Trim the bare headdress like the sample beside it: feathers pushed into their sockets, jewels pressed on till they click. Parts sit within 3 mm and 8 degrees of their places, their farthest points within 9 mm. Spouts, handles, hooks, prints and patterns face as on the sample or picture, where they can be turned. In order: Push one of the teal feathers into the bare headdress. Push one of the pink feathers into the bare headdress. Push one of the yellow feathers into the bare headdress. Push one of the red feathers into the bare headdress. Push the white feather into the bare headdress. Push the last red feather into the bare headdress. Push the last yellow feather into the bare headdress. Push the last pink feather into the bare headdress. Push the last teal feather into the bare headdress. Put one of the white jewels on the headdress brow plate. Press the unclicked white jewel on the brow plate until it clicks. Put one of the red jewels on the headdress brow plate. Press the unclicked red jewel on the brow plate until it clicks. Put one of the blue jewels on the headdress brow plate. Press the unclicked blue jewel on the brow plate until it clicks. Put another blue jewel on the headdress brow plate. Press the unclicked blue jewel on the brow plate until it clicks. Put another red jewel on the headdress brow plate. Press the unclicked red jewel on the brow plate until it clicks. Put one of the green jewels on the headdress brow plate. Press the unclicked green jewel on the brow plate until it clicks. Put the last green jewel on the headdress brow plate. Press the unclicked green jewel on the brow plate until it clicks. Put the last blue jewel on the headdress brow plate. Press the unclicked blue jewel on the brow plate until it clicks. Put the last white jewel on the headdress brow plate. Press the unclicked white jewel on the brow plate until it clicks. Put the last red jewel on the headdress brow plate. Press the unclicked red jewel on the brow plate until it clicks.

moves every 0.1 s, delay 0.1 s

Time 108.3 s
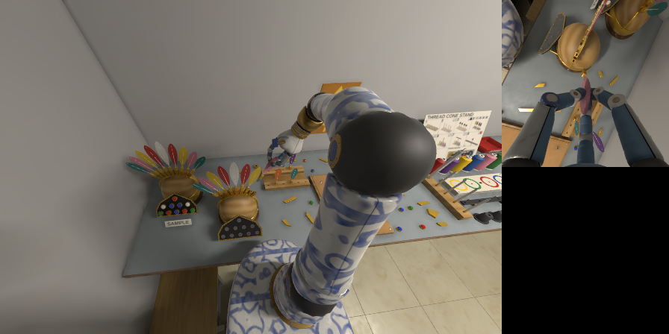C548 R520612357453588498490498600000t500493645i505504646m496504645e536531283

R498500491
hold
hold
hold
R498503498500500501500
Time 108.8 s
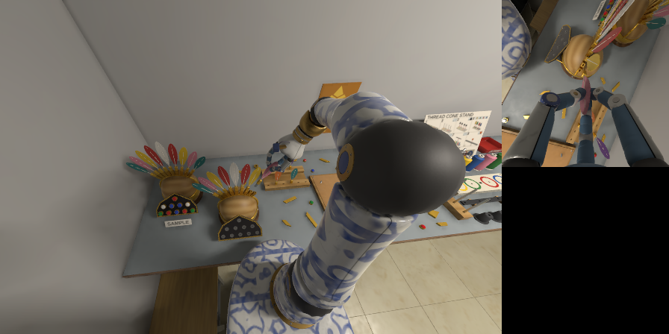C548 R519612352451587496490499600000t500493645i505504646m496504645e536530279

R496506496500501501500
R494509496501501501500
R494510497501501501500
R495509498
R495508499
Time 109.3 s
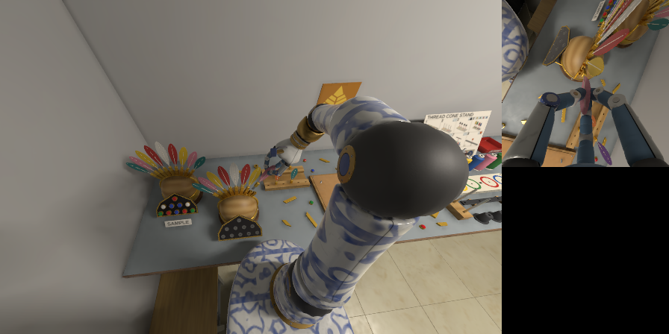C548 R517615350449586498492498600000t500493645i505504646m496504645e536530278

R496507499
R496507499
R497505500
R497504500
hold
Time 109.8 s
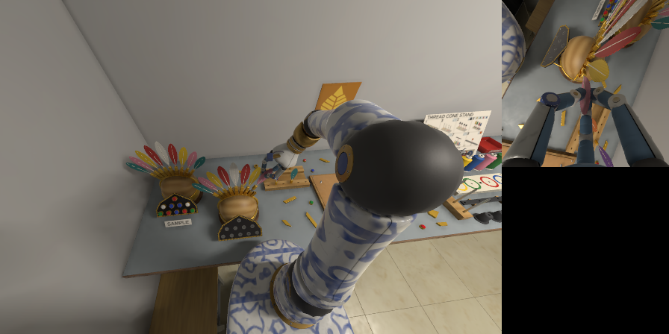C548 R515619350449586498492498600000t500493645i505504646m496504645e536530279

hold
hold
R498503500
R497505500
R495507499
R494508499
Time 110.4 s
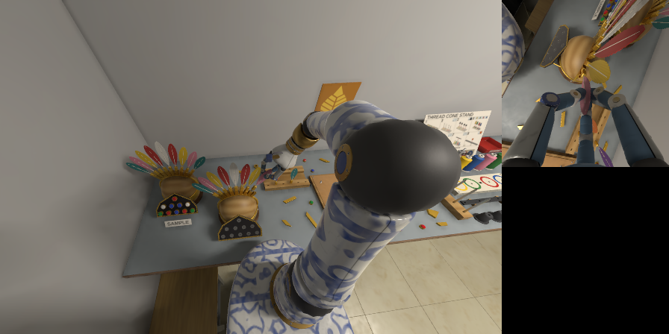C548 R514620350449586498492498600000t500493645i505504646m496504645e535530279

R494509499
R494509499
R495507500
R495506500m541474443
hold
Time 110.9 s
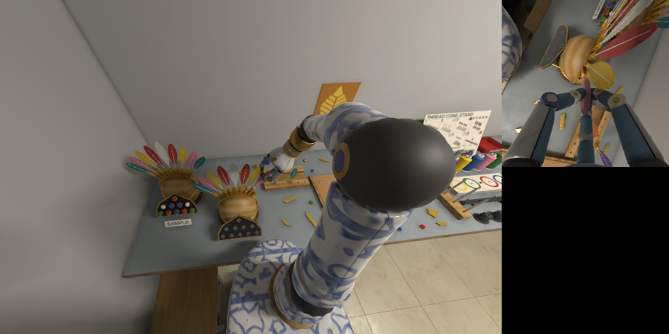C548 R513623350449586498492498600000t500494645i505504646m496505645e535530280

R495506499
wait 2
R495505500t500531475i463477459m535478460
R496504500t500512494i485490490m515491490
R497503499t500499500i500500501m500500501
R497502499t500499500i501500500m499500500
R498502500t500498499i501500499m499500499
R500499500t500499499i501500498m499500498
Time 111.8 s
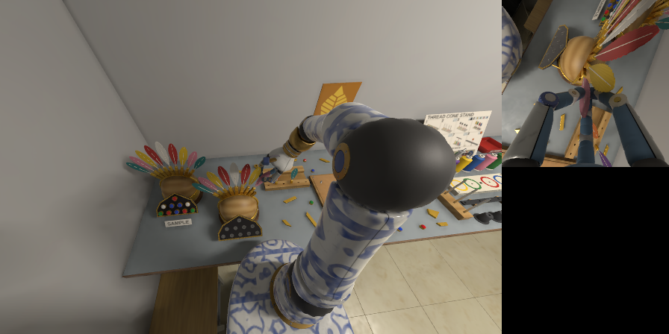C548 R513623350449586498492498600002t500491646i507506647m493506647e536530280

R501498500t500495499i505502499m496502499
R502497500t500487500i511505500m490504500
R506491501t500485501i514506501m487506501
R510484502t500490502i510505501
R515478503500500498500
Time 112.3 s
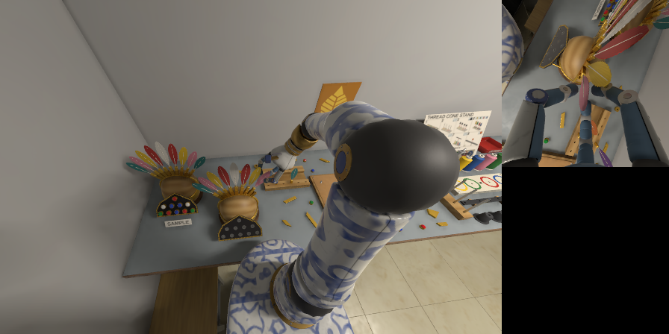C548 R514620350449586498492498600027t500477646i518511646m483511646e536530279

R520476508500500497500i502501500m497501501
R525485517500500494500
R528499525500500490500m499500500
R529512530501499488500
R529520533501499486500
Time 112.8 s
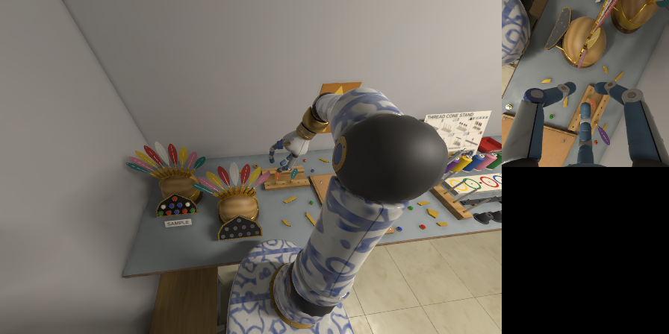C548 R528614359460592498491498600034t500475647i521513647m479513647e536530283

R529524534501500486500
R528527534501500486500e495513534
R528528533502499486500
R527529531502499486500
R525530529501500487500
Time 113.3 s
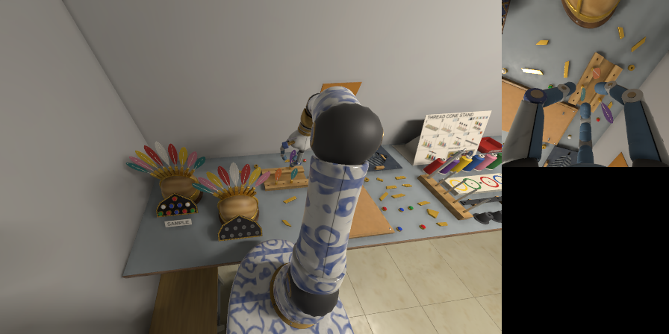C548 R544628377484599499489500599034t500475647i521513647m479513646e536537302

R521529526501500489500
R515522519502500492500
R510515512502500494500
R505507505
hold
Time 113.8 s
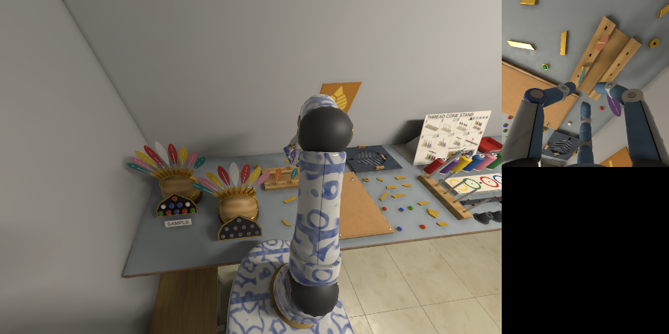C548 R554640388500600500489500599034t500475647i521513647m479513646e534545315

hold
hold
R500505500
R501511500
R503519501
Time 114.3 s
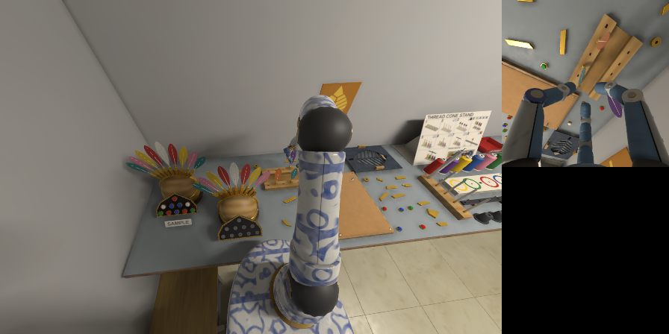C548 R554642388500600500489500599034t500475647i521513647m479513646e534546315

R503525500
R502527500
R501526499
R501521499
R500517499
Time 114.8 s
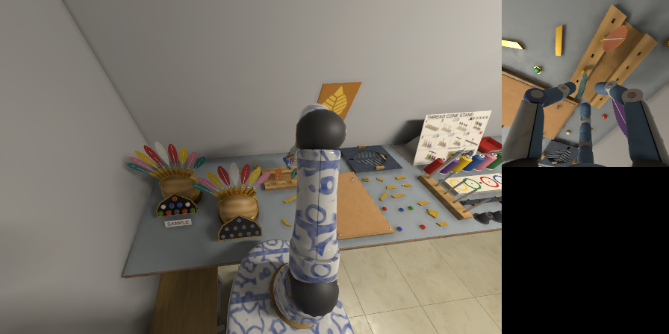C548 R555655387500600500489500599034t500475647i521513647m479513646e535550320

R500511499
R500506499
hold
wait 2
Rt500506500i496497500m504497500
hold
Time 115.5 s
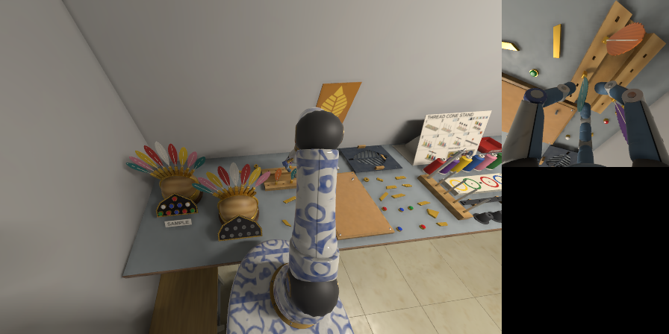C548 R555659387500600500489500599034t500475647i521513647m479513646e535551322

Rt500506500i496497500
Rt500506500i496498500m504498500
Rt500506500i496498500m504498500
Rt500506500i496498500m504498500
Rt500506500i495497500m504497500
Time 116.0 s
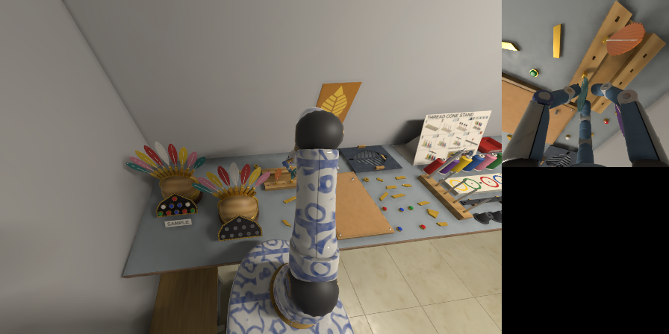C548 R555659387500600500489500599019t500484647i516509647m484509647e535551322

Rt500506500m504497500
Rt500506500i495497500m504497500
Rt500506500i495497500m505498500
Rt500500499i500500499m505497499
Rm506496499
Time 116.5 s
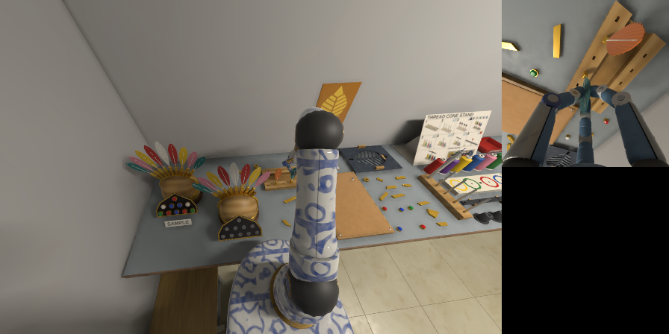C548 R555659387500600500489500599006t500492648i510507648m489507647e535551322

hold
Rt500513495i488492494m510494494
Rt500530481i468481474m528483474
Rt500540465i458475452m539476451
Rt500541460i459474446m540474443
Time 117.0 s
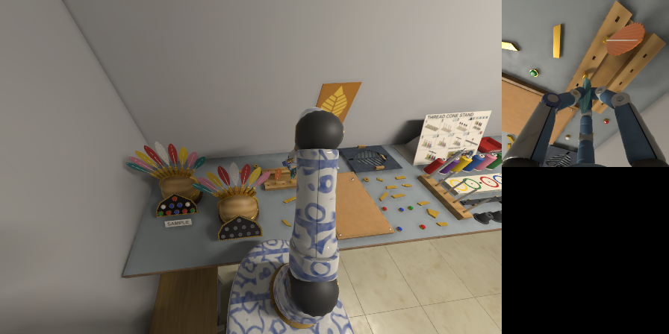C548 R555659387500600500489500599000t500493647i506506645m495505646e535551322

Rt500540462i460474446
Rt500539463
Rm540474444
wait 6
R500499500
R500497500
R500491499
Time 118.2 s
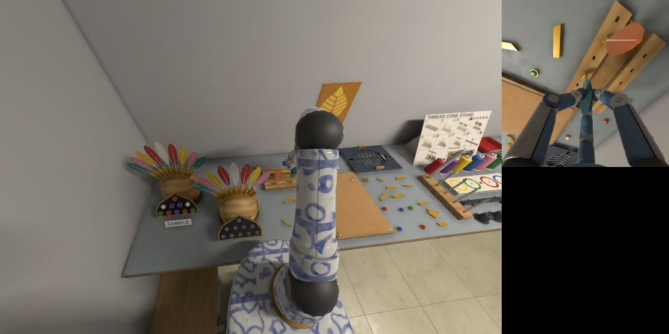C548 R555659387500600500489500599000t500495646i505506644m496505645e535551322

R500484499
R499478498500500501500
R496474494499500504500
R492474487499500508500
R486478480499500512500
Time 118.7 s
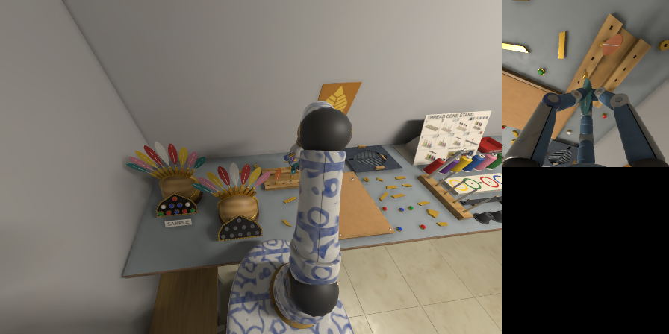C548 R554648385496600500489500599000t500495646i505506644m496505645e536547317

R482481475498500515500
R480481472498500517500
R478480470498500518500
R478478469498500518500
R477475470498500518500
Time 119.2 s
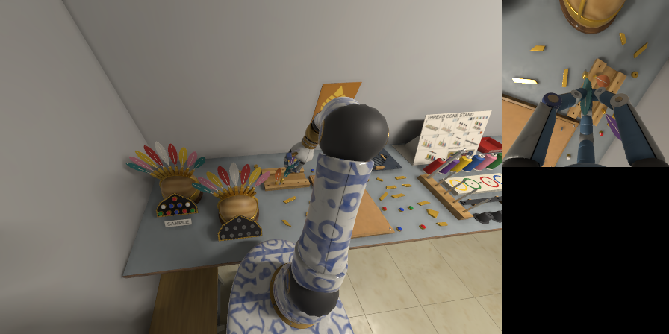C548 R542637370467594498490499599000t500495646i505506644m496505645e540539305

R478473471497500518500
R479473472497500518500
R480476474498500516500
R484482480499500512500
R489490488499499508500
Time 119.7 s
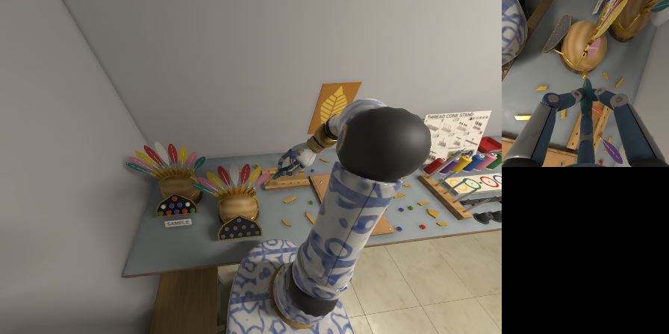C548 R530622355440580496491498600000t500495646i505506644m496505645e542533292

R494496495
R498499499499500502500
hold
hold
R500500500
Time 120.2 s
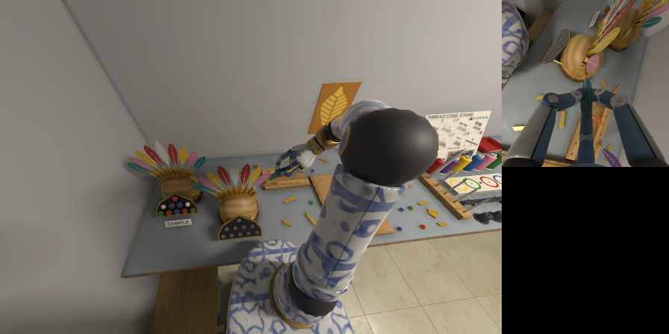C548 R528620353436577495491499600000t500495646i505506644m496505645e542533290

R499502499
R497505497
R494508496
R492510495
R492510496
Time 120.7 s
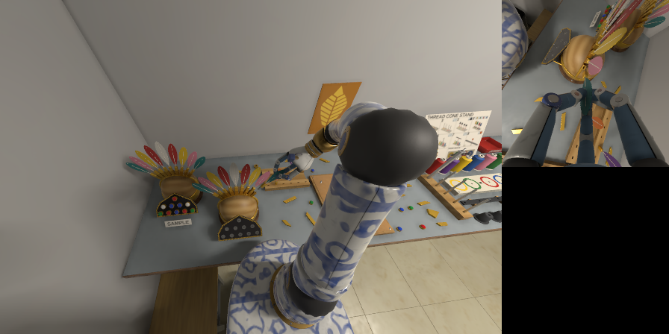C548 R526623352436577495491499600000t500495646i505506644m496505645e542533290

R494508498
R495506499
R494506499
R495506500
R496505500
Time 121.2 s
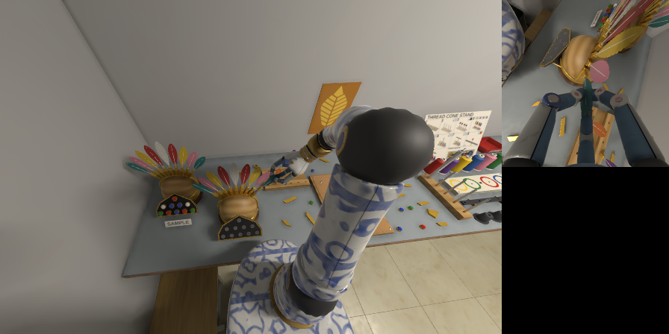C548 R522627351436577495491499600000t500495645i504506644m496505645e541533290

hold
hold
R497502500
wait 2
R497502499
R495504499
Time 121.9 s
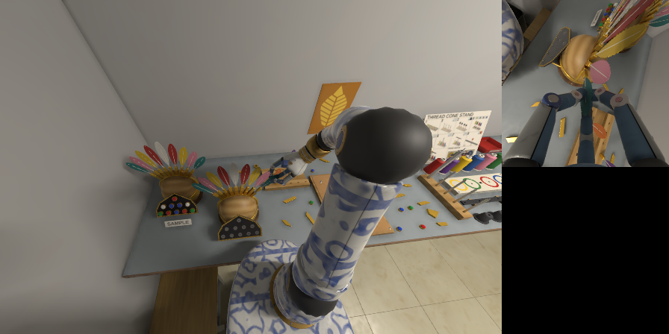C548 R522628351436577495491499600000t500495645i504506644m496506645e541533291

R494506499
R493507499
R492507499
R492507499
R493506500
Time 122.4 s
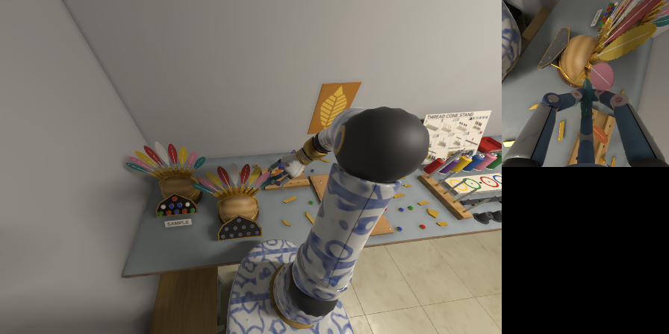C548 R519630350436577495491499600000t500495645i504506644m496506645e540533291

R493506500t500538464i461474447
hold
R493506499
Rt500538464
hold
Rt500531475i466477463m535477461
R493505499t500512493i486491491m515490490
R494504500t500499500i500500501m500500501
R495503500t500499500i501500500m499500500
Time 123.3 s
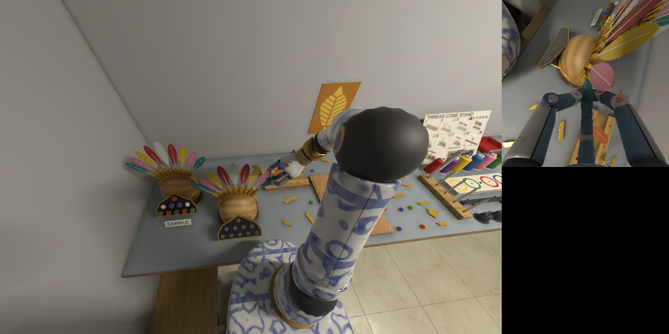C548 R519631351436577495491499600000t500495645i505507644m495507646e540533291

R498501500t500499500i501500499m500500499
R502498500t500499499i501500498m500500498
R502498500t500494500i504501500m496502499
R502498500t500486500i511504501m490504500
R503496500t500484501i514505502m487505501
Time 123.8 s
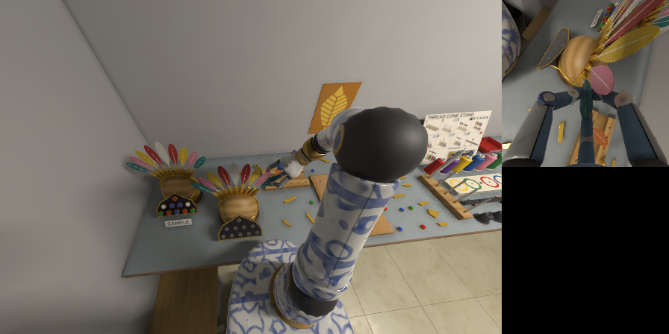C548 R519631350436577495491499600008t500489646i509509645m491509645e541533291

R508490501t500489501
R514484502i506501501
R521480503501499499500m497500500
R525480504501497498500
R527491504502493496500
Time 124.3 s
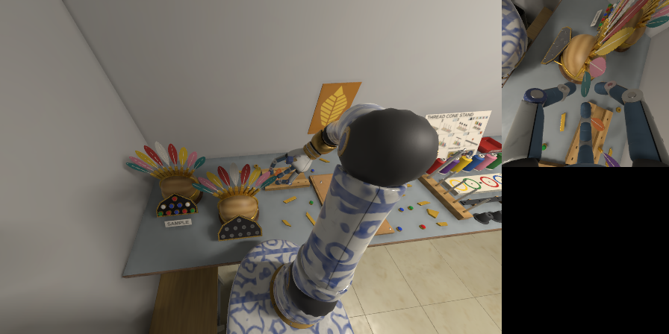C548 R527623352437578495489498599033t500475647i521512646m479513646e541533289

R528504504504489493500
R528514500505487492500
R528520494506487491500
R529524488506486490500
R529526484506486490500
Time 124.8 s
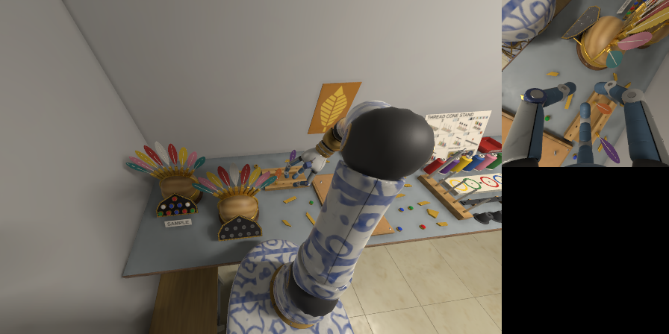C548 R543629351450586490467492594034t500475647i521512646m479512646e544534293

R530528481506486490500
R528526479505487490500
R517516486503492493500
hold
hold
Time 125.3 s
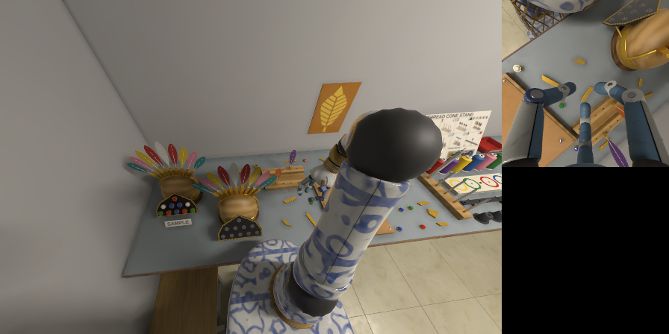C548 R556641342465593489447490584034t500475647i521512646m478512646e545534292

hold
hold
Rt500492503i507504503m493504503
Rt500473505i523513505m477514505
Rt500460503i539523503m461523503
Rt500456497i541524497m459524497
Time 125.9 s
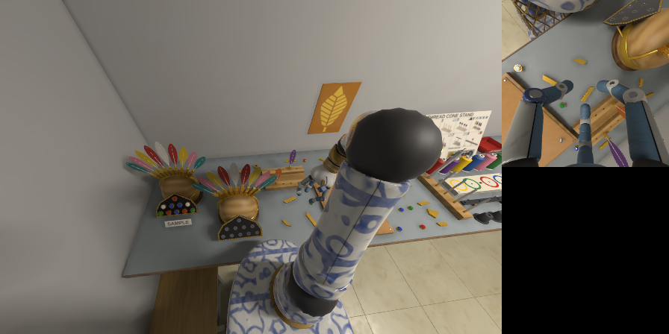C548 R556641342465593489447491585053t500465650i529517650m471517650e545534292

Rt500468495i529517495
hold
Ri505503498m495503498
hold
hold
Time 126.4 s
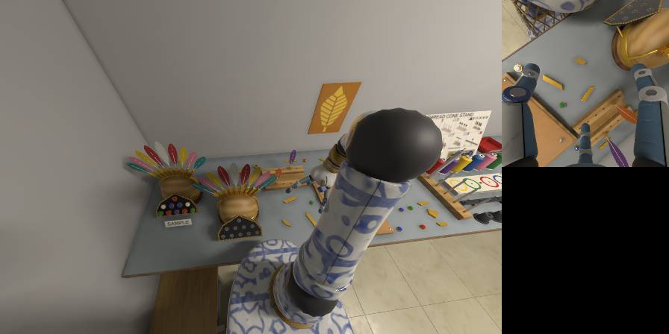C548 R556641342465593489447491585142t500418647i571541647m430540647e545534292

R513514488503494496500t500508500i496498500m504498500
R526527477505488492500t500513500i491495500m509495500
R531532472506486491500i491494500m509494500
R530532472506486491500t500508499i491495499m509495499
R529533471505486490500t500506499i491495499m509495499
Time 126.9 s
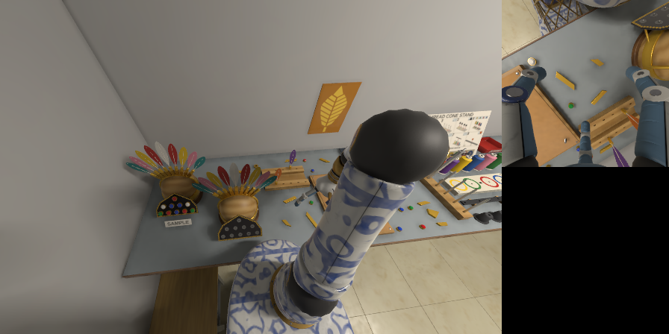C548 R565650334475596491435491576127t500429647i562536647m438536647e547534291

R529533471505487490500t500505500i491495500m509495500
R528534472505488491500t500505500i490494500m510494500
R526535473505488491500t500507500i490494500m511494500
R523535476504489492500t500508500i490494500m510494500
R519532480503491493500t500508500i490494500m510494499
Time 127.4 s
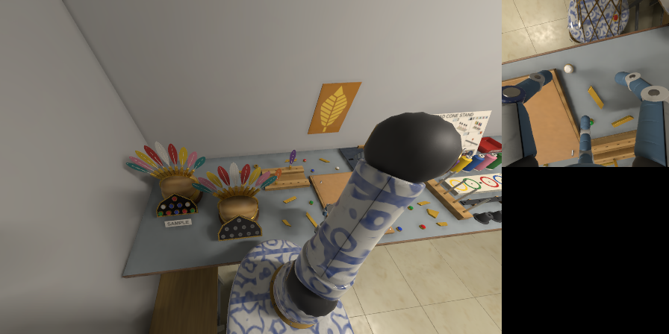C548 R581670318493600497417496556099t500439647i548528647m452528647e555536294

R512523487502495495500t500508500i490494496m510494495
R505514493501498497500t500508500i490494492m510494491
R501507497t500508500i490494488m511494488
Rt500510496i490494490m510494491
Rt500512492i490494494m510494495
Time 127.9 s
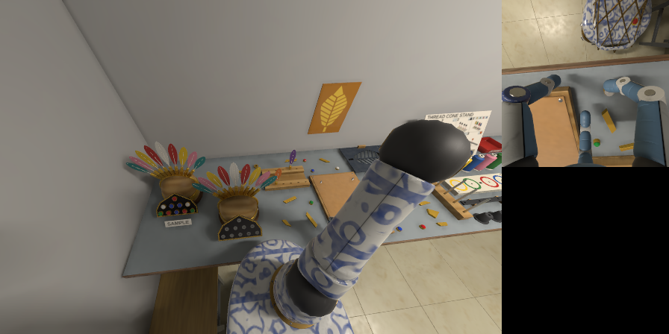C548 R587681312500600500412500548065t500452647i532518639m469518638e565541297

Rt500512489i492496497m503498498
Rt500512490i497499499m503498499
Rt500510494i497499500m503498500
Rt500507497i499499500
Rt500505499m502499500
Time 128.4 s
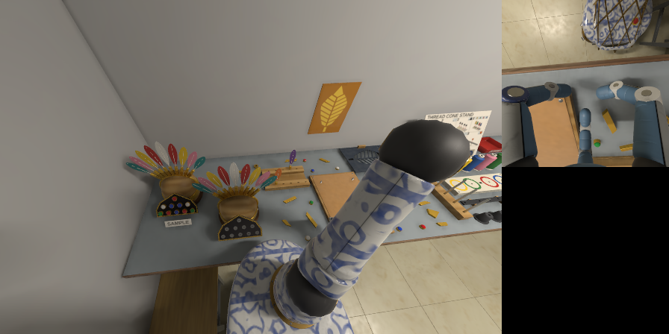C548 R587681312500600500413500549038t500471633i522513633m477513633e564541297

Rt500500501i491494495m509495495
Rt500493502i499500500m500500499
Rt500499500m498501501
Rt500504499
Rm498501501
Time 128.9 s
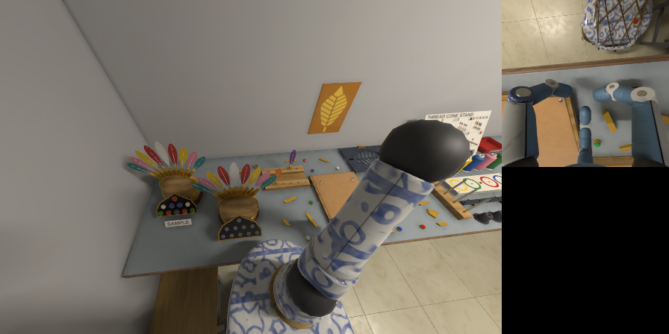C548 R587681312500600500413500549033t500470634i519511632m481511631e564541297

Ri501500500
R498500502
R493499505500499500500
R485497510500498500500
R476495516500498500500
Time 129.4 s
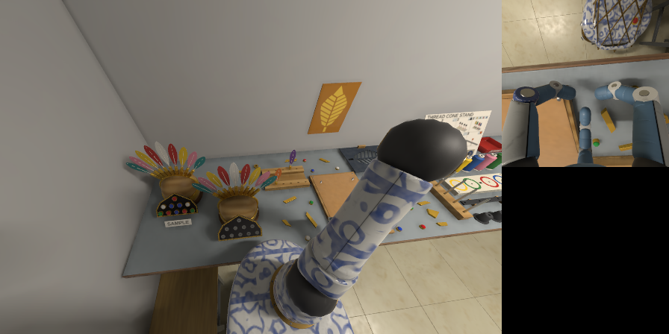C548 R586681313500600500412500548032t500476633i520512633m479512633e563541298

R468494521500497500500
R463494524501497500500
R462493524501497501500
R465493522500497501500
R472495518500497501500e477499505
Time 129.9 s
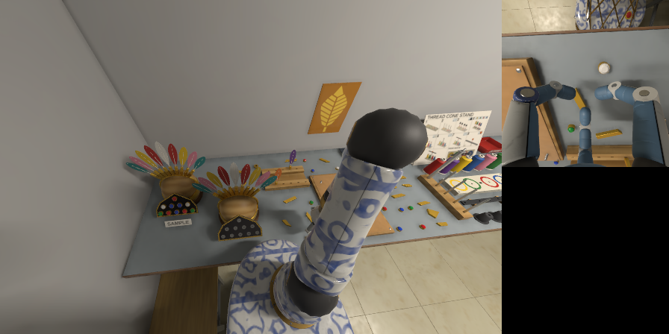C548 R568677325501600500410500543032t500476633i520512633m479512633e550539301

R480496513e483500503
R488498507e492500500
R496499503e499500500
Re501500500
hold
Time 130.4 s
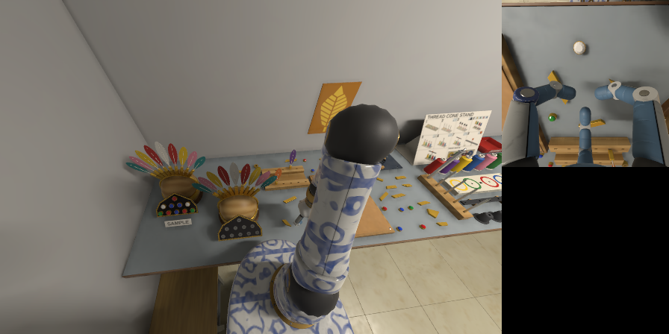C548 R559676331500600500409500541032t500476633i520512633m479512633e542538303

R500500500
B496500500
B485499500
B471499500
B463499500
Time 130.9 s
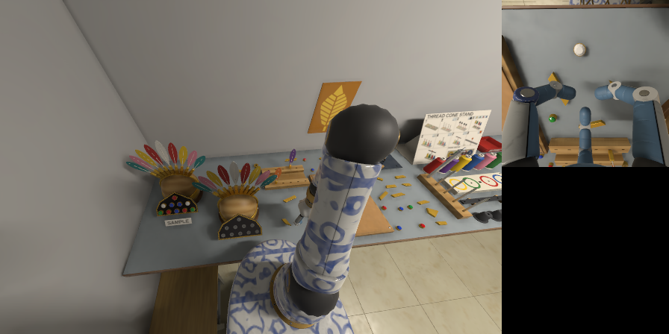C548 R559676330500600500409500541032t500476633i520512633m479512633e543538302

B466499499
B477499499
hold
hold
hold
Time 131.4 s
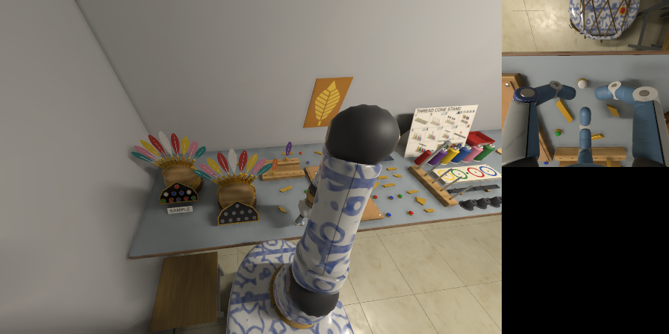C548 R559676331500600501409499541032t500476633i520512633m479512633e542538303

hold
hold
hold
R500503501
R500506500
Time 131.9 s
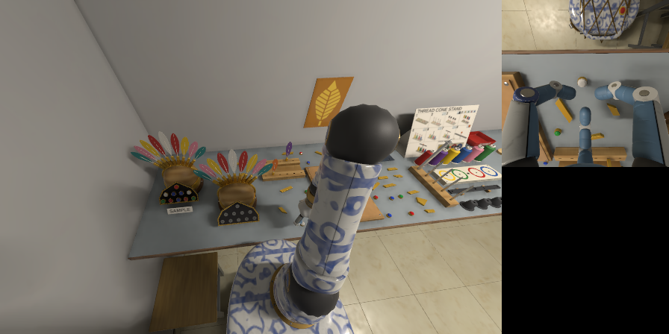C548 R559676331500600500409500541032t500476633i520512633m479512633e542538302

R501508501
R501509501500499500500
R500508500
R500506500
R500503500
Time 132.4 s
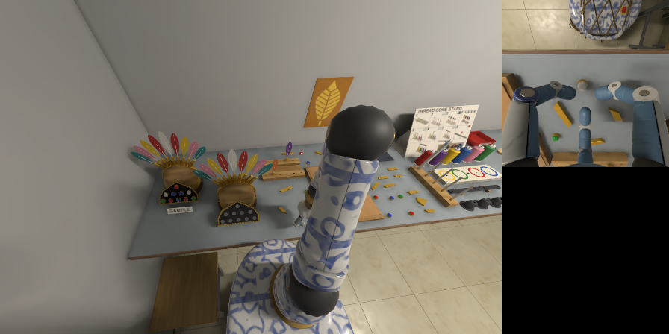C548 R559680331500600500408500540032t500476633i520512633m479512633e545541307

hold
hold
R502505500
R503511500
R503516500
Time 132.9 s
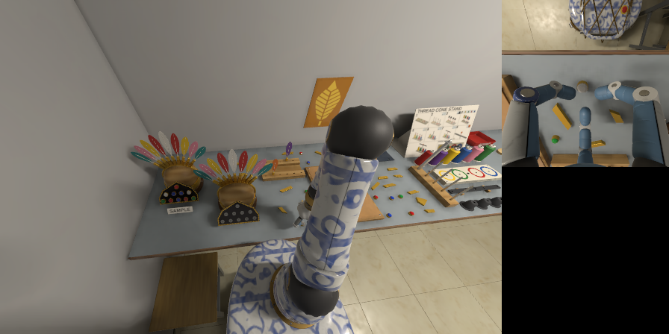C548 R559682331500600500408500540032t500476633i520512633m479512633e546542308

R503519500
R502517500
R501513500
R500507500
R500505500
